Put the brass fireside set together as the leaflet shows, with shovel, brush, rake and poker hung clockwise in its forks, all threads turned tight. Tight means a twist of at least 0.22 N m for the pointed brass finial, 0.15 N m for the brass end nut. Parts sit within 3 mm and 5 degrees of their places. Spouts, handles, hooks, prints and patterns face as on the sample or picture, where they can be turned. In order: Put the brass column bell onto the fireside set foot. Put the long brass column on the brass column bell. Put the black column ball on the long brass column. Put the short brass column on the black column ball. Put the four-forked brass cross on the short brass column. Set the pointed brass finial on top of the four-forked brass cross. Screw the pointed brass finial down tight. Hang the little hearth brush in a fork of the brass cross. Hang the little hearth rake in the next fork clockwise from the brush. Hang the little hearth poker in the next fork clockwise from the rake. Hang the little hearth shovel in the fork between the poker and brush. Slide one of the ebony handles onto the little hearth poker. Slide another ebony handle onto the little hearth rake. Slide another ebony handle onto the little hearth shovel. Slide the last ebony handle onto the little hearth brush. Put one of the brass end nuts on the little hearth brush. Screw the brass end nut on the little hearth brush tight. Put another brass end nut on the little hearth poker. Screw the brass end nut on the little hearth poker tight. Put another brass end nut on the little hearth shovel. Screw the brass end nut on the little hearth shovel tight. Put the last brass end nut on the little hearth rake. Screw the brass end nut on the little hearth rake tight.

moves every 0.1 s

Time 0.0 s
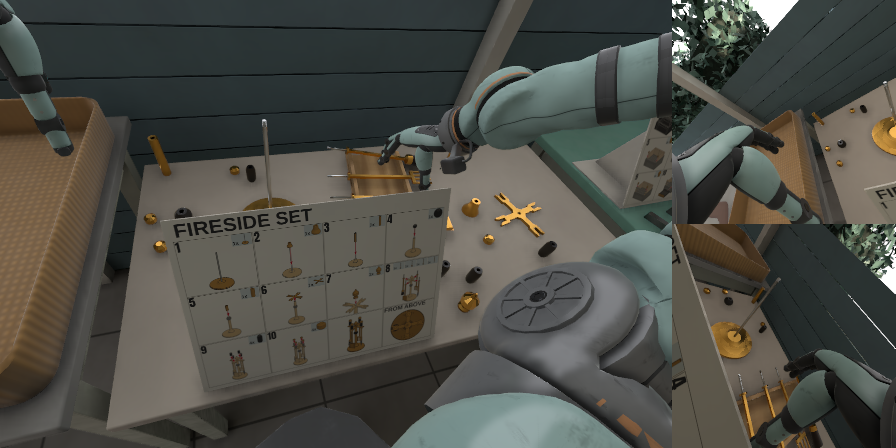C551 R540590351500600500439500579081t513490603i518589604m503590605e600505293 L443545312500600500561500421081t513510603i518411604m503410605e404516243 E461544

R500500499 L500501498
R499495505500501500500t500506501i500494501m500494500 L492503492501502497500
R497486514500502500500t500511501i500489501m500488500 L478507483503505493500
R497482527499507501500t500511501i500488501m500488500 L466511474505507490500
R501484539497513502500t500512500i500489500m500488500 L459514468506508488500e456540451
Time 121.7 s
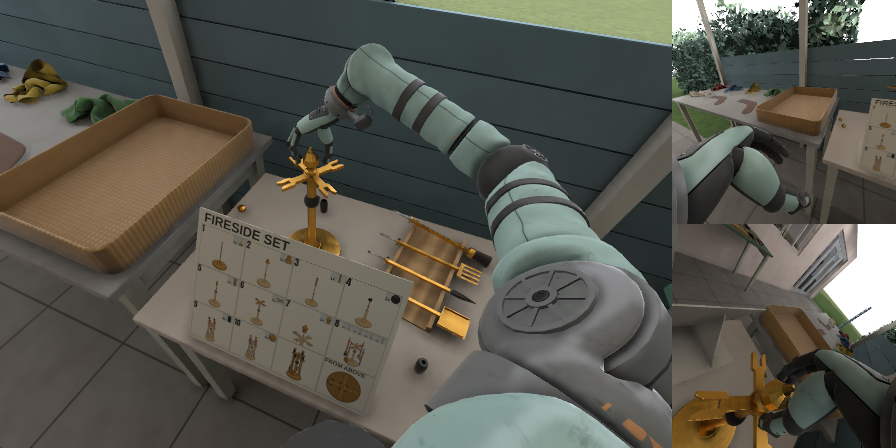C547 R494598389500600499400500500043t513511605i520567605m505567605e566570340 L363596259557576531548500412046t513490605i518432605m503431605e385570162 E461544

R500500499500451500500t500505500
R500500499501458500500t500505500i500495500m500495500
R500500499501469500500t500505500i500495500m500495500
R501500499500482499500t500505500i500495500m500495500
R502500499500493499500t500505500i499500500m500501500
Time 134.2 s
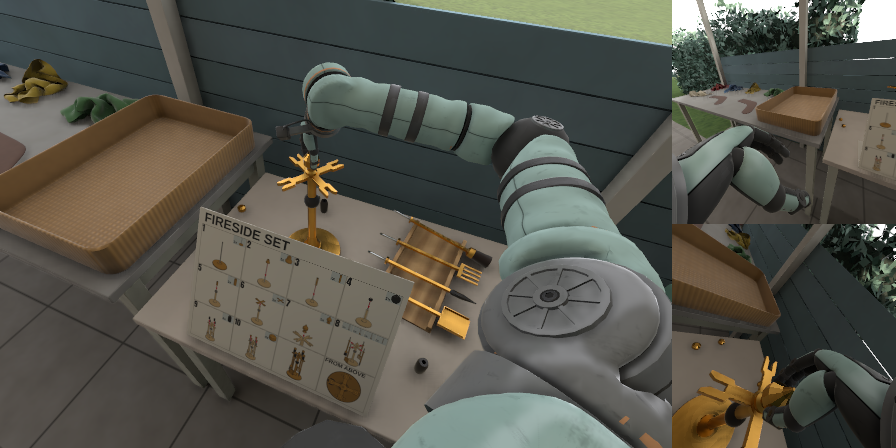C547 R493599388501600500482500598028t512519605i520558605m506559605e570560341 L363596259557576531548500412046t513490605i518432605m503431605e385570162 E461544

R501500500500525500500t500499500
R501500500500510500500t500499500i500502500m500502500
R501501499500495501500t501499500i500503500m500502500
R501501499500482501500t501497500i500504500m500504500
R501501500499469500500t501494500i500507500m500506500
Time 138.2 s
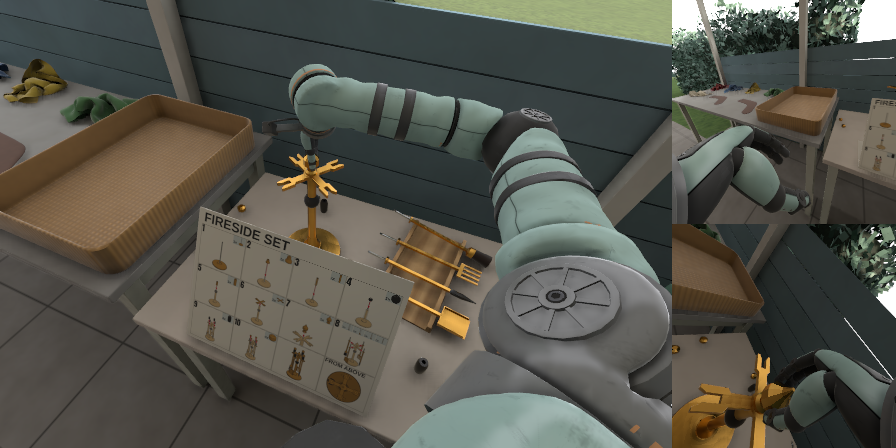C547 R493599388500600500497500600030t510517605i520560606m505560605e566559342 L363596259557576531548500412046t513490605i518432605m503431605e385570161 E461544

R501501499500488500500t501499500i500503500m500503500
R501501499500476500500t501494500i500507500m500506500
R501501500500463500500t501494500i500505500m500506500
R501501499499454500500e521504491
R502500500500451500500t501498500
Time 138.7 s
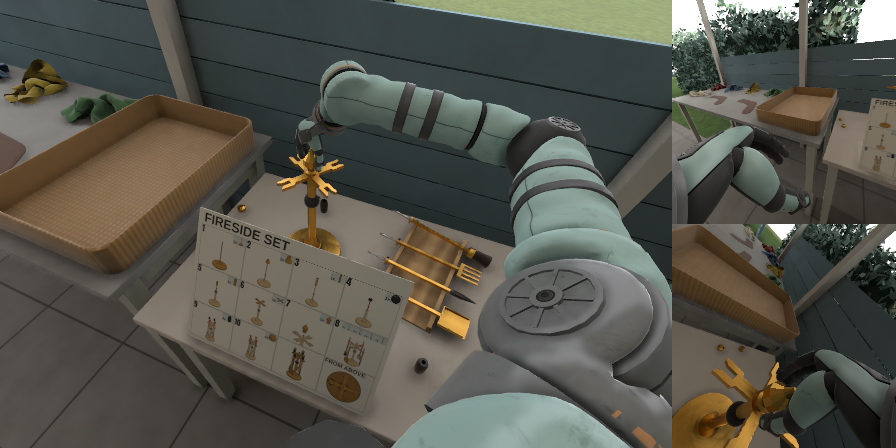C547 R493599388501600500440501580043t512511605i521566606m505567606e574560339 L363596259557576531548500412046t513490605i518432605m503431605e385570162 E461544

R501500500500451500500t501500500
R501500500500451501500
R501500500500451501500
R500501500500450500500
R500501499500450500500t500504500i499496500m500496500
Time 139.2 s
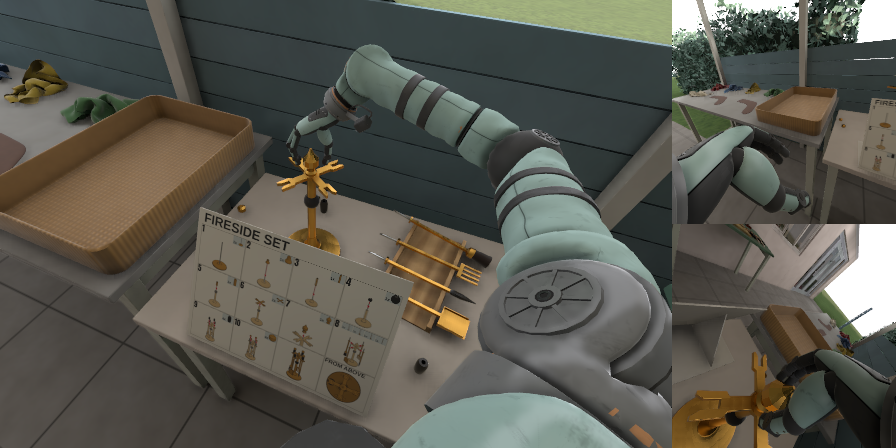C547 R493599388501600500400501499043t513512605i520566606m505567606e570565340 L363596259557576531548500412046t513490605i518432605m503431605e385570162 E461544

R500500499500450500500t500505500i499494500m500495500
R500500499500454500500t500505500i500494500m500495500
R500500499500463500500t500505500i500494500m500495500
R500500499501474499500t500505500i500499500m500494500
R501500499501487499500t500505500m500494500
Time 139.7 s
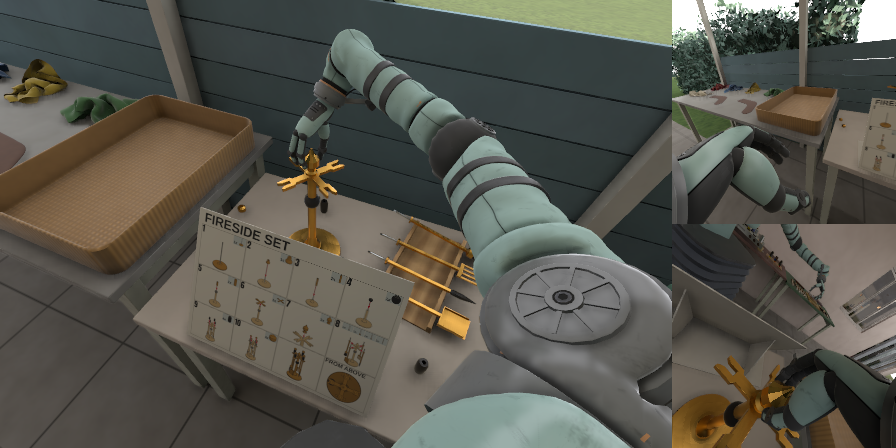C547 R493599388500600500423500437030t513518605i520561606m505560606e549564345 L363596259557576531548500412046t513490605i518432605m503431605e385570161 E461544

Rt500501499i500497499m500499499
Rt500509498i500493499m500496498
Rt500515496i499491498m500493497
Rt501518495i499490498m500491497
hold
hold
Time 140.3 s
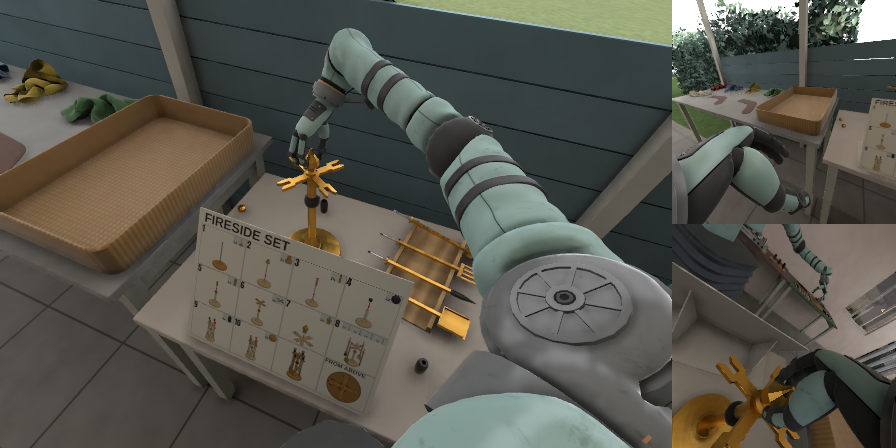C547 R493599388500600500423500436027t513519604i520559605m505559605e548563345 L363596259557576531548500412046t513490605i518432605m503431605e385570161 E461544

R502500499
Rt500517495i498490497m500491497
Rt501518495i498489497
hold
Rt501519495
R502500499500507500500
R502501499500518500500
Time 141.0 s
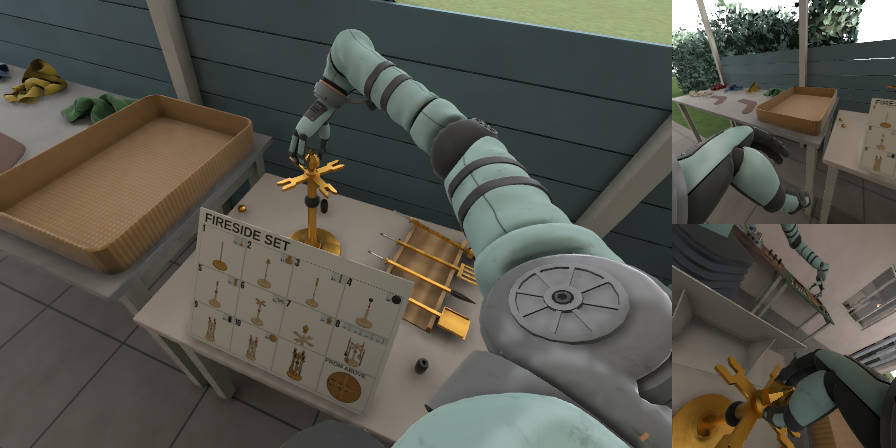C547 R494599388500600500420500439026t512520604i520559605m505559605e550564345 L363596259557576531548500412046t513490605i518432605m503431605e385570161 E461544

R502501500500531500500
R502500500500542500500
R502501500500548500500
R502501500500550501500
R502501500501550501500
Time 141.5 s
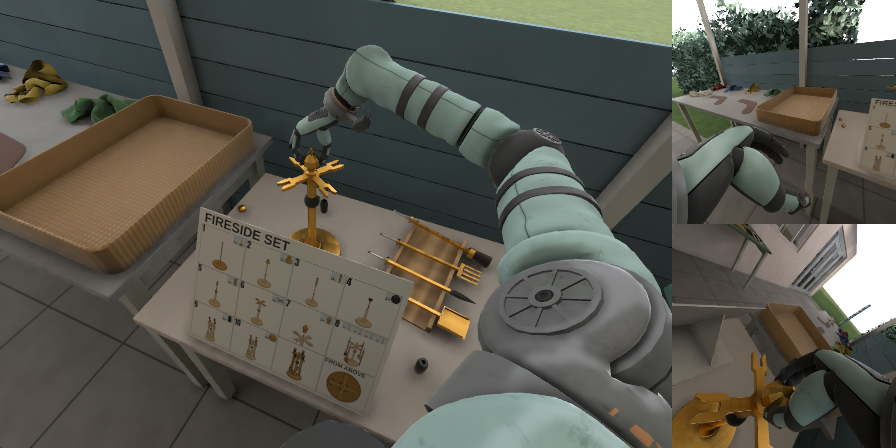C547 R494599388501600500401501511026t512520604i520559605m505559605e570564340 L363596259557576531548500412046t513490605i518432605m503431605e385570162 E461544

R501501500501549501500
R501501500500549501500
R501501500500550501500
R501501500500550500500
R501501500500549500500t503517495i498490498
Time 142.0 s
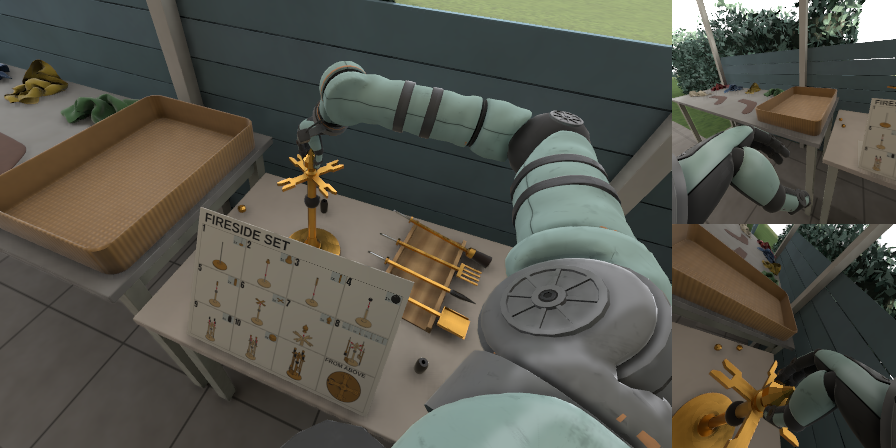C547 R494599388501600499458501591026t512520604i520559605m505559605e574558340 L363596259557576531548500412046t513490605i518432605m503431605e385570162 E461544

R501500500501542501500t501508498i499496499m500496499
R501500500501532501500t499500500i500501500m500501500
R501501500500519500500t499500500
Rt500499500i500502500m500502500
R501501499500494500500t501499500i500503500m500503500
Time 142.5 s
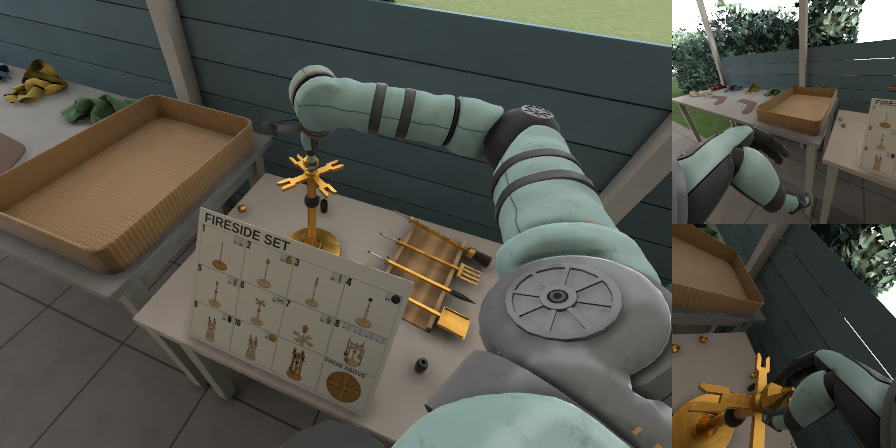C547 R494599388500600500496500600031t512517605i521561605m505560605e566558343 L363596259557576531548500412046t513490605i518432605m503431605e385570162 E461544

R501501499500482500500t501497500i500504500m500505500
R502501500499469500500t501493500i500506500m500506500
R501500500499457501500t500495500
R501500499500451501500
R501500499500450501500e512506494
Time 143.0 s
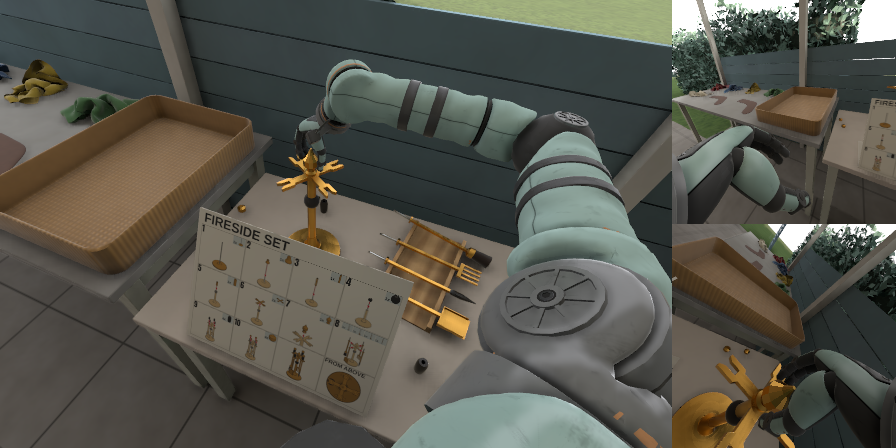C547 R494599388501600500439501579043t513511605i521567605m505567605e575557339 L363596259557576531548500412046t513490605i518432605m503431605e385570162 E461544

R501500500500450501500
R500501500500450501500
R500501500500450500500
R500500500500449500500t500503500i499499500m500499500
R500500499500449501500t500506500i499495500m500495500
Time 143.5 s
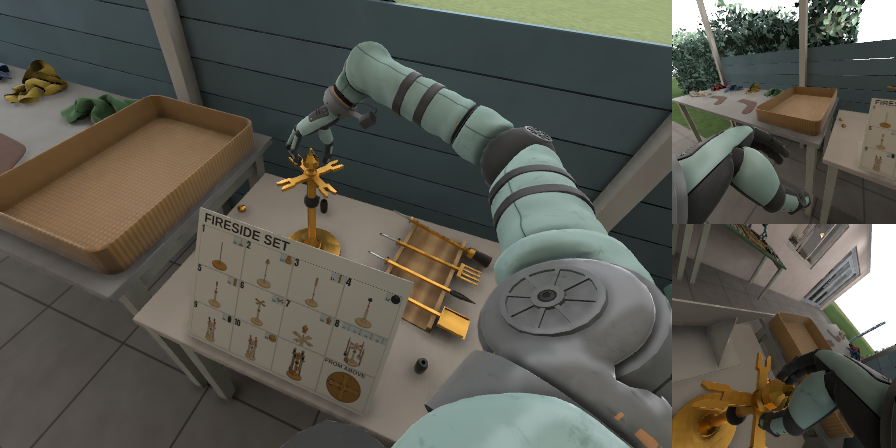C547 R494599389500600500401500487041t513513605i520566605m505566605e567564341 L363596259557576531548500412046t513490605i518432605m503431605e385570162 E461544

R500500499500450501500t500506500
R500500499500457500500t500505500i500495500m500495500
R500500499501467499500t500505500i500495500m500495500
R501500498501481499500t500504500i500499500m500495500
Rt500501500i500499500m500499500
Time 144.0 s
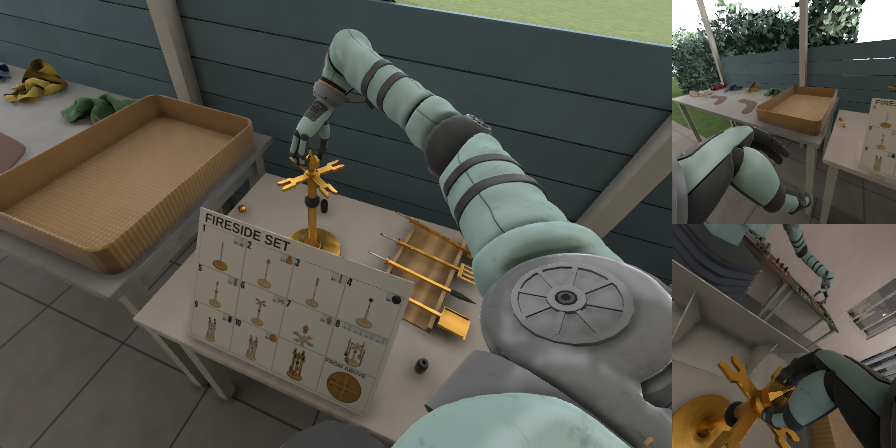C547 R494599388499600500425499434030t513518605i520561606m505560606e548563345 L363596259557576531548500412046t513490605i518432605m503431605e385570161 E461544

R502501499500499499500t500508498i500496499m500497499
Rt501515496i499492498m500494497
Rt501519495i499490498m500491497
Rm500491497
R501500500501507500500t501514496i499492498
R500500500501518500500t501512497i499493499m500493498
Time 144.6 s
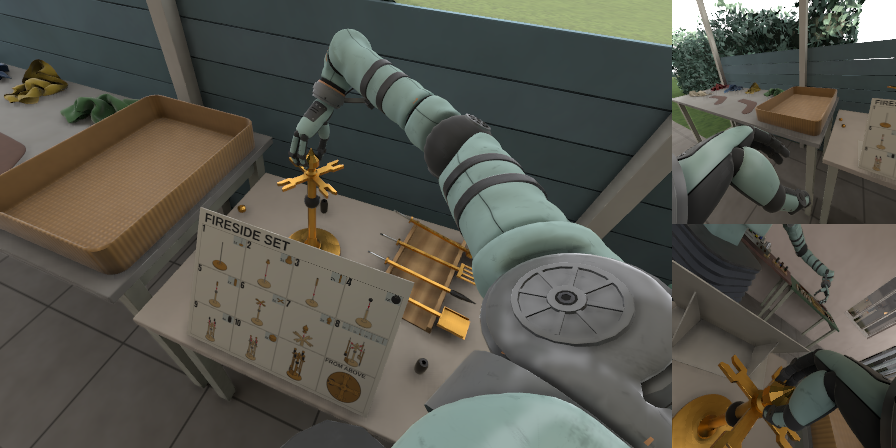C547 R494599388500600500423500436027t513520604i520560605m505560605e548563345 L363596259557576531548500412046t513490605i518432605m503431605e385570161 E461544

R500500500500532500500t501513497
R501501500500543500500t501515496m500492498
R501501500500549500500t500518495i499491498m500491497
R501501500501550501500t500519495
R501501500501551501500
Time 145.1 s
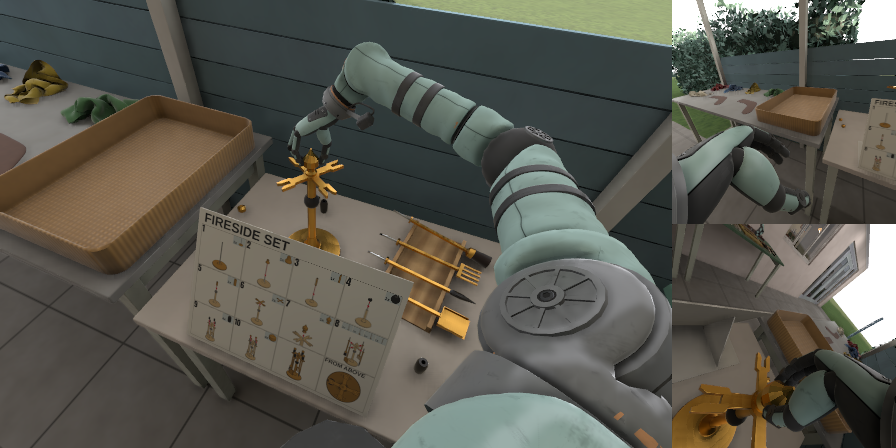C547 R493599389501600500400501500027t513520604i520559605m506560605e570564341 L363596259557576531548500412046t513490605i518432605m503431605e385570162 E461544

R501500500500550501500
R500501500500550501500
R500501500501550500500
R501501500501550500500
R501501501500550501500t502517495i499492498
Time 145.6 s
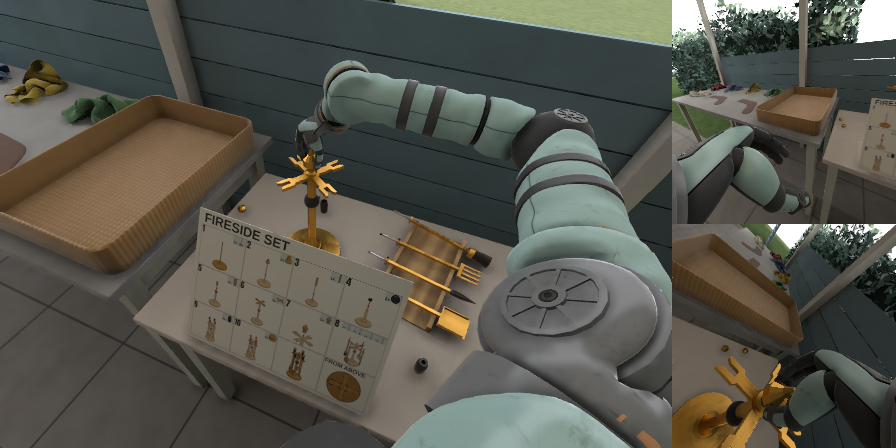C547 R493599388501600500449501586027t512520605i520559605m506560605e574557340 L363596259557576531548500412046t513490605i518432605m503431605e385570162 E461544

R501500501501543501500t501508498i499497499m500496499
R501500501501533500500t499500500i500501500m500501500
R501500500500520500500t500499500
Ri500502500m500502500
R501501499500494500500t501499500i500503500m500503500
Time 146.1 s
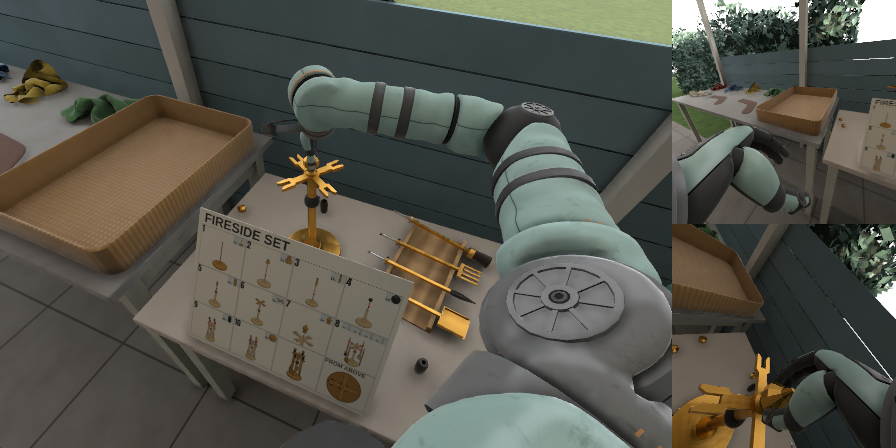C547 R493599388501600500498500600031t512517605i520560605m506561605e566557343 L363596259557576531548500412046t513490605i518432605m503431605e385570162 E461544

R501501499500482500500t501498500i500504500m500504500
R501501500499470500500t501494500i500506500m500506500
R501501500499458500500m500504500
R501501499499452501500t500497500
R501500499500451501500
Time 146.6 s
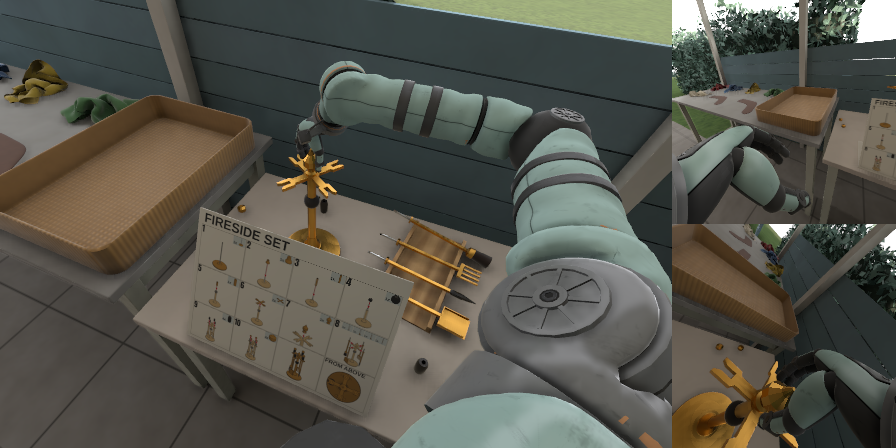C547 R493599388502600500448501585042t513512605i520566605m506567605e575557339 L363596259557576531548500412046t513490605i518432605m503431605e385570162 E461544

R501500500500451501500
R501501500499450501500
R500500500500450501500
R500500500500451500500t500502500i500499500m500499500
R500500500500451500500t500506500i500495500m500495500
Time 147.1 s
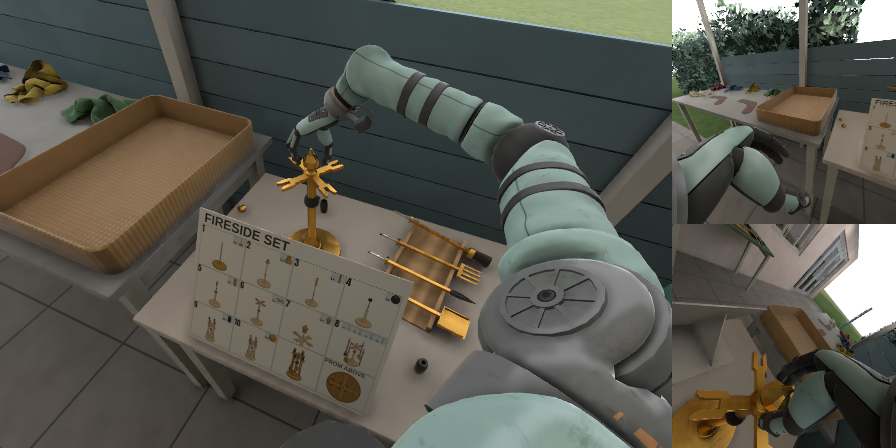C547 R493599389501600500400501509043t513511605i520567605m506567605e568562341 L363596259557576531548500412046t513490605i518432605m503431605e385570162 E461544

R500501499500451500500
R500500498500458500500t500505500i500495500m500495500
R500500498500468500500t500505500i500495500m500495500
R501500499501481499500t500505500i500495500m500495500
R501500499501493499500t500500499i499495500m500501500
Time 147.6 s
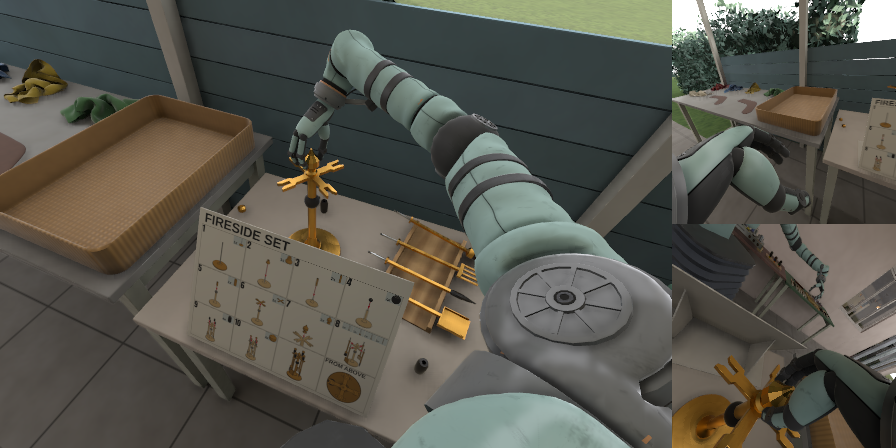C547 R493599388500600500422500437029t513518605i521560606m506560605e549562345 L363596259557576531548500412046t513490605i518432605m503431605e385570161 E461544

Rt499506498i499498499m500498499
Rt500514497i499495499m499495498
Rt501518496i499493498m499492498
R501501500500508500500t500513497i499494498m500494498
R501501500500518500500t500513497i499493498m500493498
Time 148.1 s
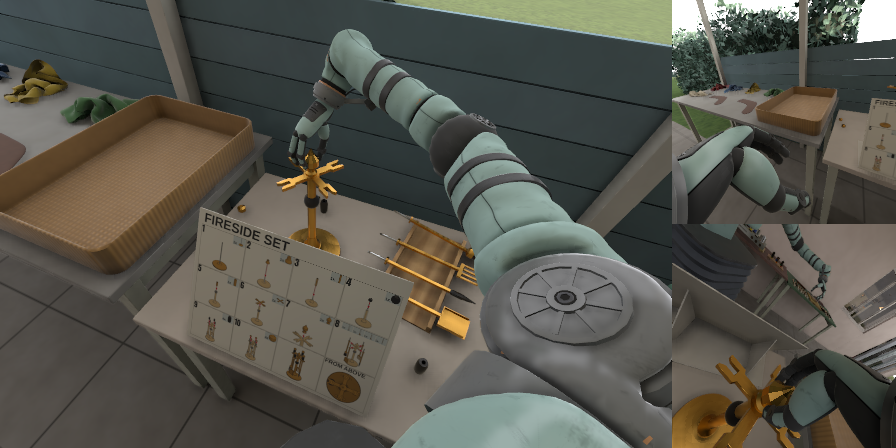C547 R493599388500600500420500440027t513520604i520560605m505560605e550563345 L363596259557576531548500412046t513490605i518432605m503431605e385570161 E461544

R502501500500531500500t500515497i499492499m500492498
R502501500500542500500t501516496i499492499
R501501500500548500500t501518495i499490498m500491497
R501501500500550501500m499490497
R501501500501550501500
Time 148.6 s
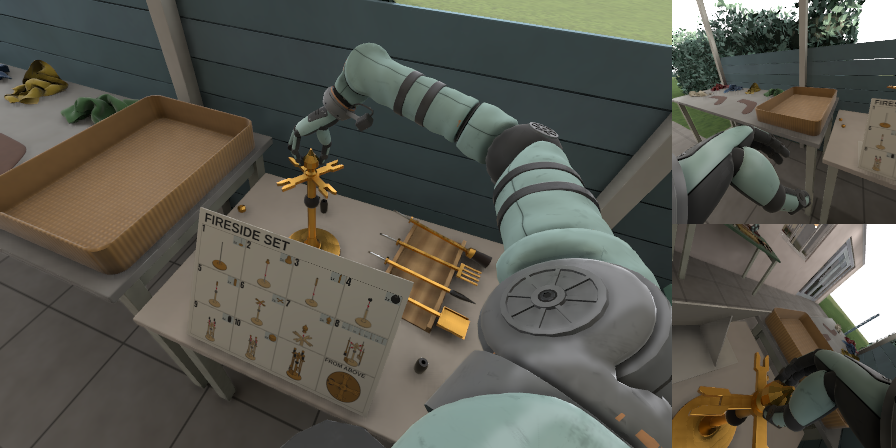C547 R493599389501600500401501512027t513520604i521559605m506560605e570562341 L363596259557576531548500412046t513490605i518432605m503431605e385570162 E461544

R501502500501549501500
R501501500500549501500
R501501500500549501500
R501502500500549500500
R501501501500549500500t502517496i498491498m501493498
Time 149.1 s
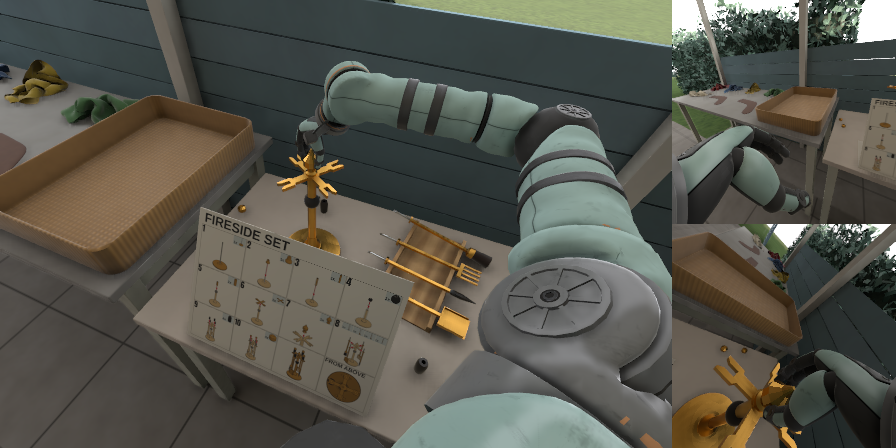C547 R494599388501600500450501587026t513520604i521559605m505559605e574555340 L363596259557576531548500412046t513490605i518432605m503431605e385570162 E461544

R500501501501542501500t501508498i499496499m500497499
R501501501501532500500t500500499i500501500m500501500
R501501501500519500500t501500500i500502500
Rt500499500i500502500m500502500
R501501499500492500500t501500500i500503500m500503500
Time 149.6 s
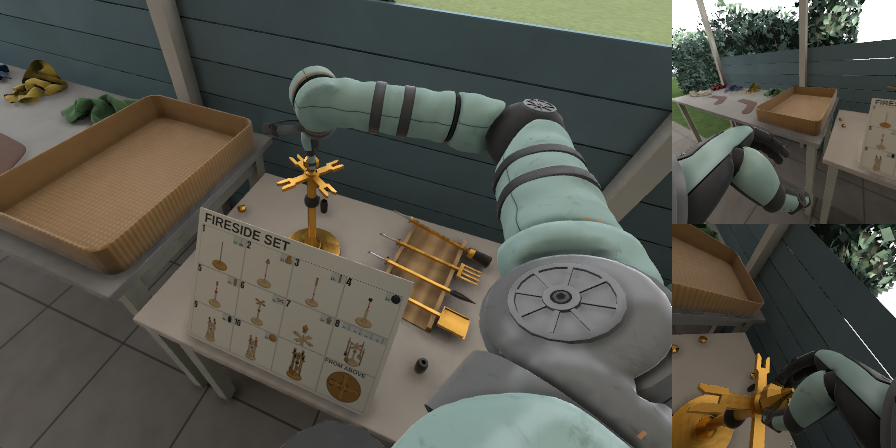C547 R494599389500600500497500600031t512516605i521560605m505560605e566555343 L363596259557576531548500412046t513490605i518432605m503431605e385570162 E461544

R501501499499477500500t501499500i500504500m500505500
R501501499499462500500t501495500i500506500m500506500
R501501499499451501500t500494500
R501500500500446501500t500496500i499503500
R501500501500445501500t500503500i499498500m501499500
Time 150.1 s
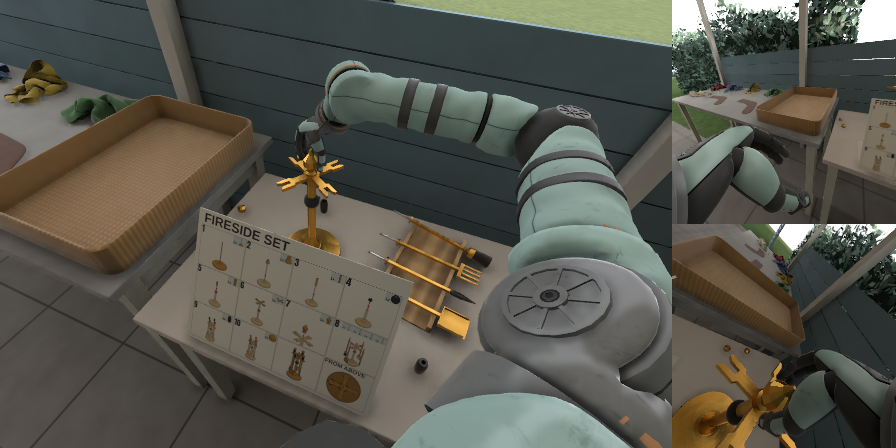C547 R493599388501600500431501573043t513511605i521567605m505566605e575556339 L363596259557576531548500412046t513490605i518432605m503431605e385570162 E461544

R501500501500445501500t500506500i499495500m501495500
R500500500500445501500t500506500i500495500
R500500499500451501500t500505500i500495500m500495500
R500500499500460501500t500505500i500495500m500495500
R500500499500475501500t500504500i500499500m500495500
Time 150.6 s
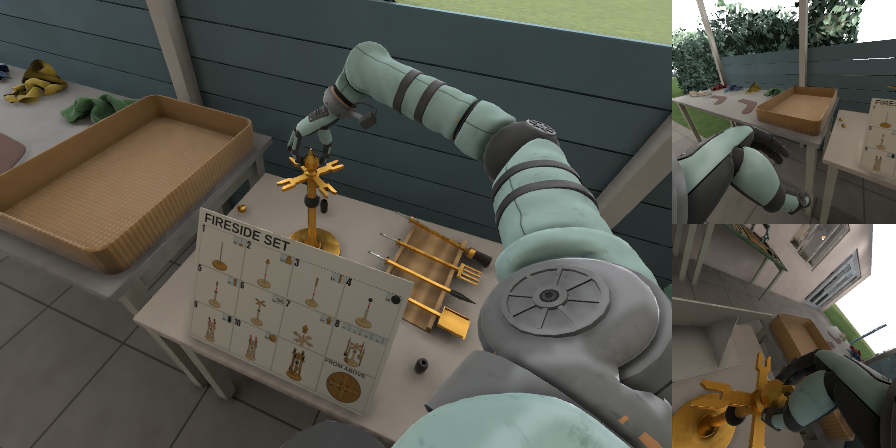C547 R494599389500600500400500495031t513518605i520562606m506561605e566562342 L363596259557576531548500412046t513490605i518432605m503431605e385570161 E461544

R501500499500490500500t500500499i500499500m500499500
Rt500508498i500496499m500498499
Rt501514496i499492498m500494497
Rt501519495i499489497m500491496
R500501498500510500500t502522493i498487497m499489496
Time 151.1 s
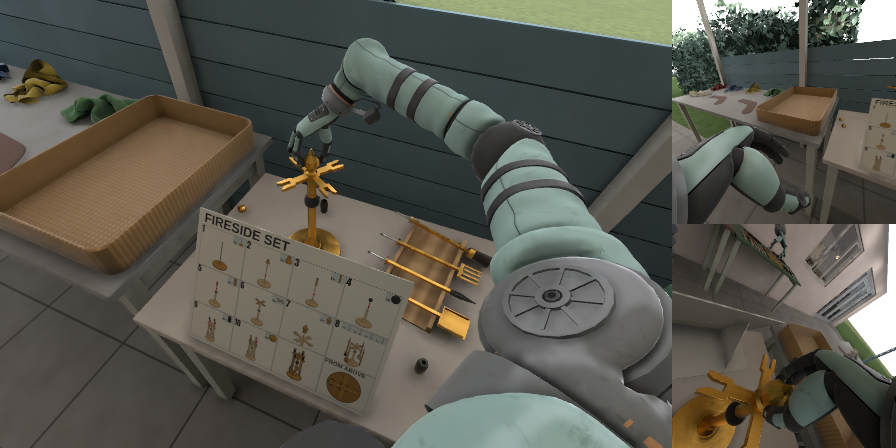C547 R494599389500600500402500479027t513520604i520560605m505559605e564563343 L363596259557576531548500412046t513490605i518432605m503431605e385570161 E461544

R500500498500524500500
R501500498500538500500t502523493m500489497
R501501498500549500500t503523493
R501501498500554500500
R500501498500554500500e507487498
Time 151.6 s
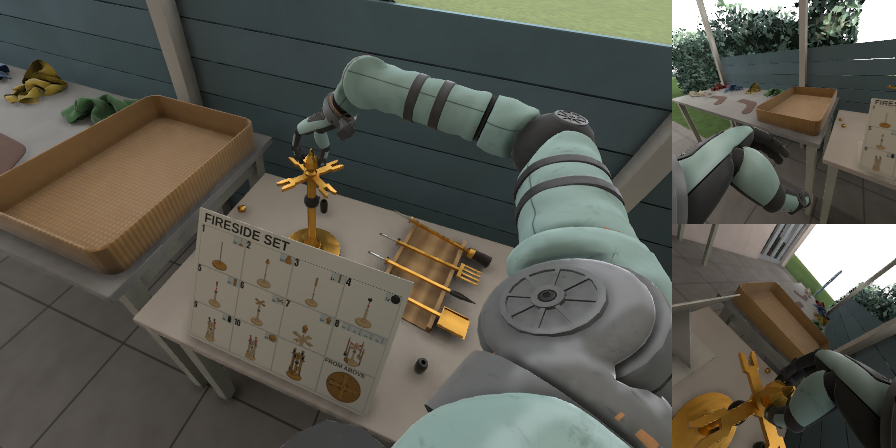C547 R493599388501600499414501551026t511521604i520560605m506559605e575556339 L363596259557576531548500412046t513490605i518432605m503431605e385570162 E461544

R500501499501554500500
R500501499501555501500t505520494i499489497m499490496
R500501499501550501500t502509498i499495499m500495499
R500501500501540500500t499500500i500501500m500501500
R500500500501525499500t500499500
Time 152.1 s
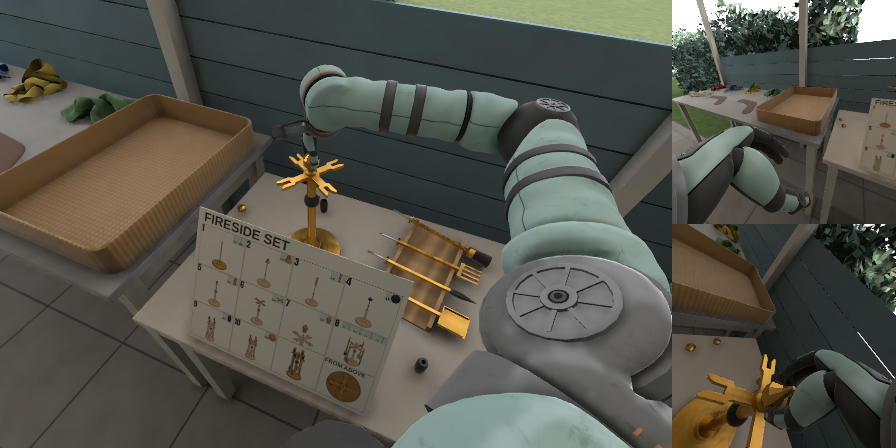C547 R493599388499600500489500599028t510519604i520560605m505559605e568555342 L363595259557576531548500412046t513490605i518432605m503431605e385569162 E461544

R500501500500510499500t500499500i500502500m500502500
R501501500500495500500t501499500i500503500m500502500
R502501499500482500500t501497500i500504500m500504500
R502501499500469500500t502493500i500506500m500506500
R501501499500456500500t502494500i500504500
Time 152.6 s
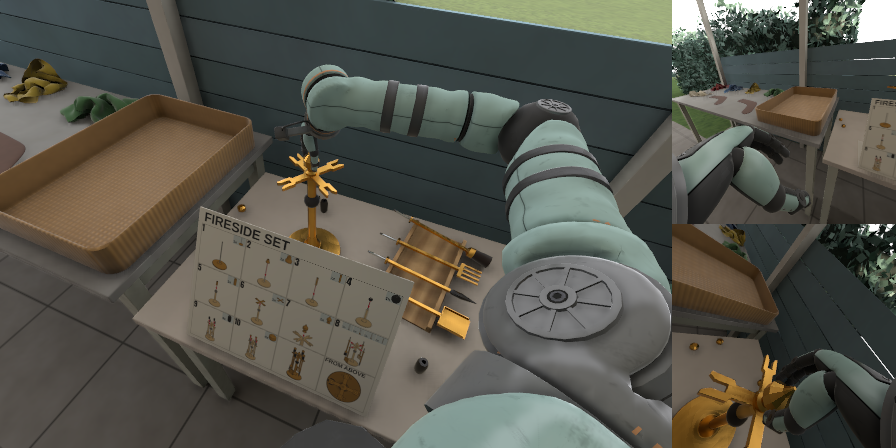C547 R493599388500600500479500598035t510516604i520564605m505563605e571555341 L363595259557576531548500412046t513490605i518432605m503431605e385569161 E461544

R501500500500450500500t502496500
R501500500500449500500t501499500
R501500500500449501500
R501500500500449501500
R500501500500449501500
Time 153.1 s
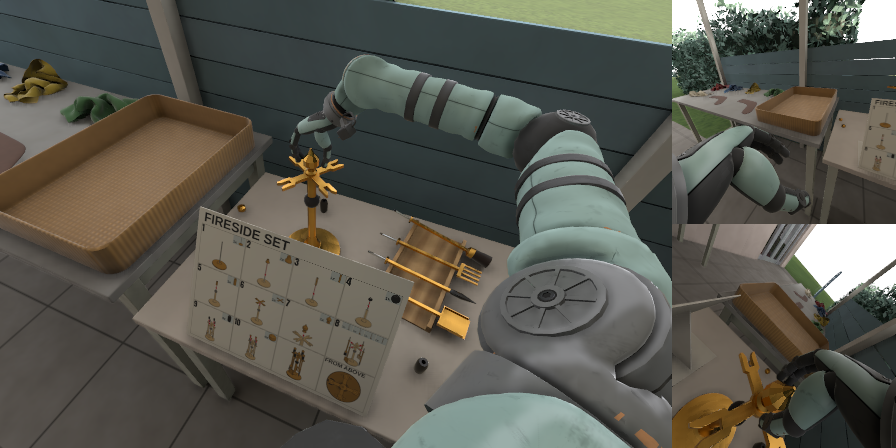C547 R493599388501600500405501532043t512511604i520567605m505567605e574558339 L363595259557576531548500412046t513490605i518432605m503431605e385570162 E461544

R500501500500449500500t500502500i500499500m500499500
R500500499500449500500t500505500i500495500m500495500
R500500499500449500500t500505500
R500500499500456500500t500505500i500495500m500495500
R500500498501466500500t500504500i500495500m500495500
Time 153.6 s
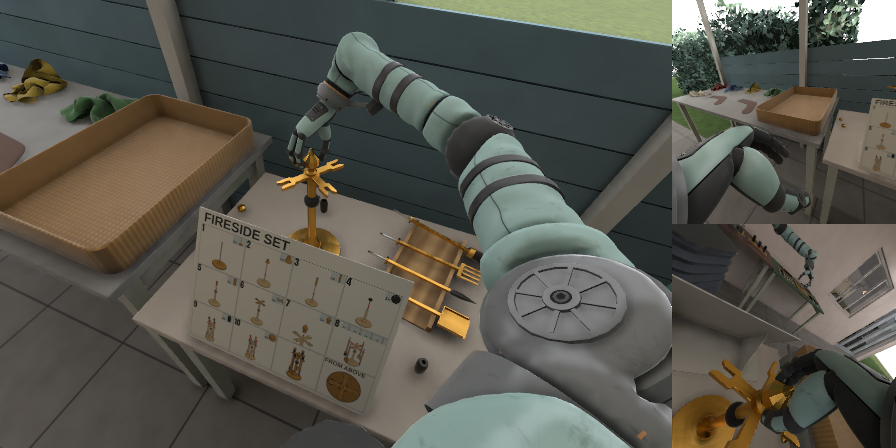C547 R493599388499600499417499444034t512516604i520562605m505562605e552562345 L363596259557576531548500412046t513490605i518432605m503431605e385569161 E461544

R501500499501480499500t500504500i500495500m500495500
Rt500501500i500495500m500495500
Rt500501500i499499500m500499500
R502501499t500511498i499495499m500495498
Rt501520494i498491497m500491496
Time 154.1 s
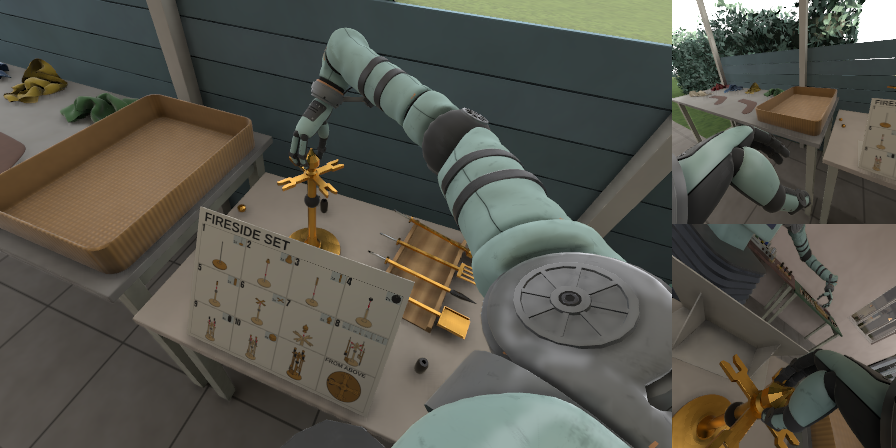C547 R493599388500600500428500431029t513518605i520559606m505559606e546561346 L363595259557576531548500412046t513490605i518432605m503431605e385569161 E461544

Rt502524492i499488496m500488495
R501501500500507500500t502522493
R501501500500517500500t501519495i499489497m499489496
R502502500500530500500t501517496i498491498m499490497
R502502500500542500500t502519495i498490498m499489497
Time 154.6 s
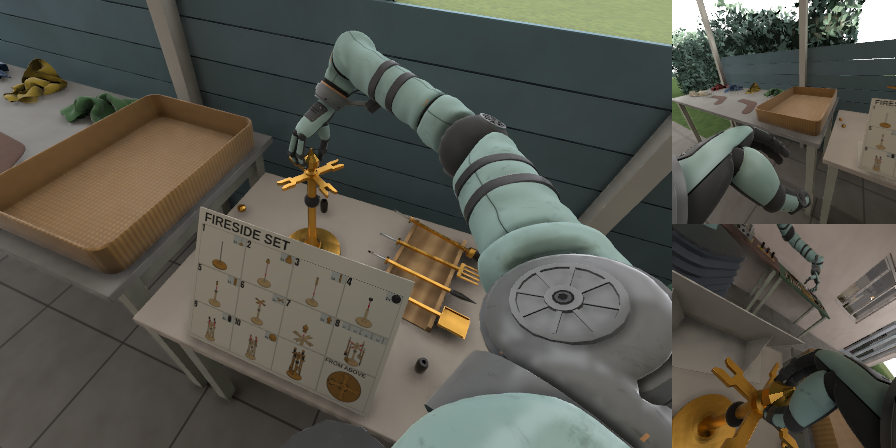C547 R494599388501600500413500451026t512519604i521558605m505559605e555563345 L363596259557576531548500412046t513490605i518432605m503431605e385569161 E461544

R502503500501548500500t502522493i498488497m500488496
R502503500501550500500t503523493m500487496
R502503500500550501500
R502504500500549501500
R501504500500542501500
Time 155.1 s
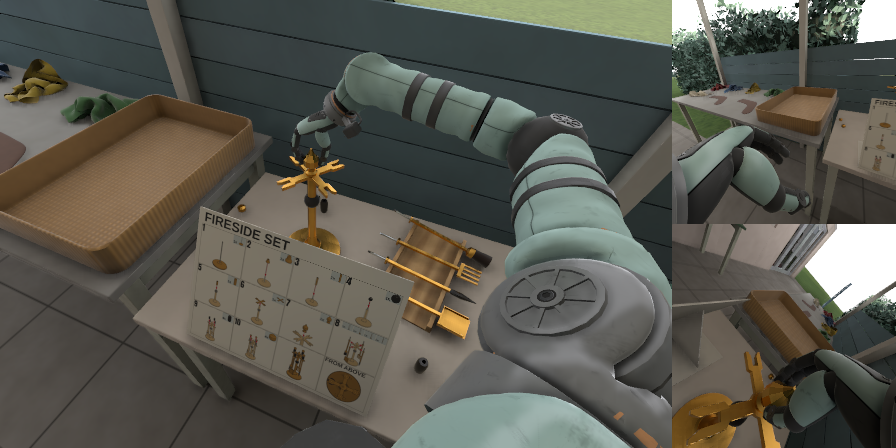C547 R494599388501600500408501540026t512520604i521558605m505559605e575558339 L363596259557576531548500412046t513490605i518432605m503431605e385570162 E461544

R501504500500532501500
R501504500500519500500
R501504501500508500500
R502504501500502500500
hold
